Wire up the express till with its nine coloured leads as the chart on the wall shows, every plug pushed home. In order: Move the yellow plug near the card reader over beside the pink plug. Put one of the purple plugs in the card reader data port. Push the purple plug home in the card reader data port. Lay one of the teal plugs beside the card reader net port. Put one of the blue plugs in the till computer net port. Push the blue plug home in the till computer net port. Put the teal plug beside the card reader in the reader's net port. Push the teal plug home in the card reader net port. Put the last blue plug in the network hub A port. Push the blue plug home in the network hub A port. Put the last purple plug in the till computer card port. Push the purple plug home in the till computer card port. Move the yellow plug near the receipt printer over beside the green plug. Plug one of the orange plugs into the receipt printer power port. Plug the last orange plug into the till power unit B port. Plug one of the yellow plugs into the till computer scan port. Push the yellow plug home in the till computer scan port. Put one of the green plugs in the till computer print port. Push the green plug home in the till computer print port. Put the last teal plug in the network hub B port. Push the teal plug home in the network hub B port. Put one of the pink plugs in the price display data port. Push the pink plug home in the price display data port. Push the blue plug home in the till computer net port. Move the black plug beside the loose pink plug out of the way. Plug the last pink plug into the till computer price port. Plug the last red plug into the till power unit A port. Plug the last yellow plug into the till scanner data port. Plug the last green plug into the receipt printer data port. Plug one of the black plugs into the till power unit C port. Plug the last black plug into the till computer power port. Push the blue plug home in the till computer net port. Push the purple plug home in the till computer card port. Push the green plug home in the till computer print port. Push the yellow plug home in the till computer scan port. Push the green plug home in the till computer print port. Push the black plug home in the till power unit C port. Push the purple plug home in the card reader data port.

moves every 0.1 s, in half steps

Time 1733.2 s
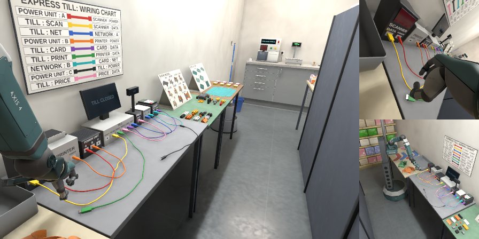C521 R423618391511599512486489598013t517527606i517567607m506543574e425489318

R554532468492474469500
R548530469493478473500
R541524475494480477500
R529514484496488484500
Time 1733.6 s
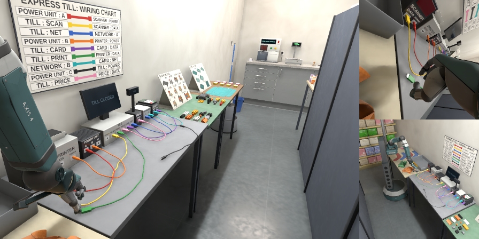C521 R432623385527596511469498595013t517527606i517567607m506543574e429492319

R513506493
R503502497500498498500
R500500500
hold
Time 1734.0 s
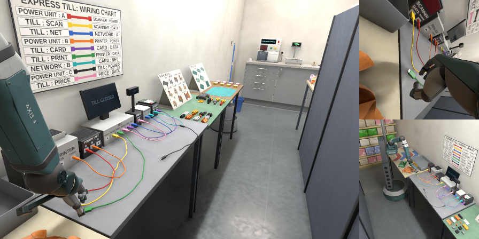C521 R435625384532594511465501594013t517527606i517567607m506543574e430492319

B504500500
B513500500
B521500500
B519500500
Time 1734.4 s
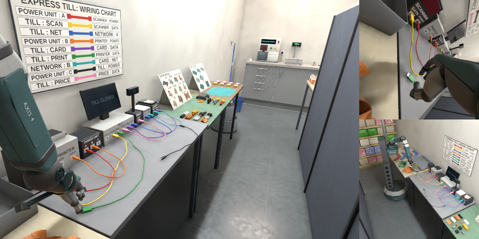C521 R432625387531594511465501594013t517527606i517567607m506543574e426492322

B510500500
hold
hold
hold
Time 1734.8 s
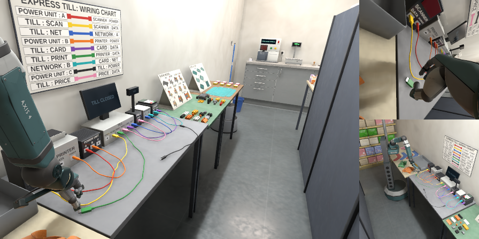C521 R430624389531594511465501594013t517527606i517567607m506543574e425492324

hold
hold
hold
hold
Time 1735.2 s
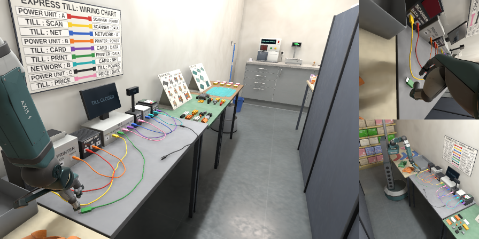C521 R430625389532594511465501594013t517527606i517567607m506543574e425492324

R507510504501496496500
R518520508504494493500
R523528509506494490500
R523528509506492490500
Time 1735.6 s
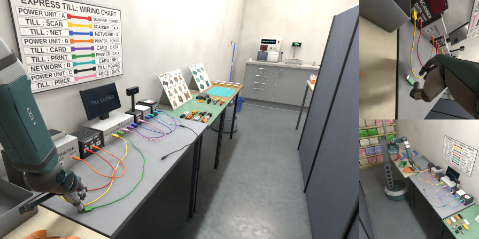C521 R433628390535592514462500592013t517527606i517567607m506543574e426496325

R518524506504494491500
R511522503502496493500
R505518503
R502516501
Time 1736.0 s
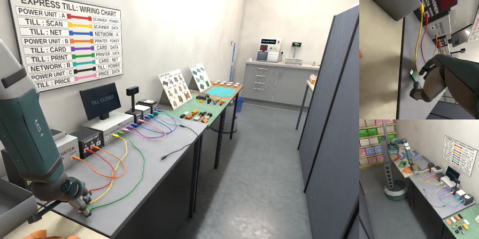C521 R436633392539590518459500591013t517527606i517567607m506543574e427501327

R500514500
R500510500
R500506500
hold
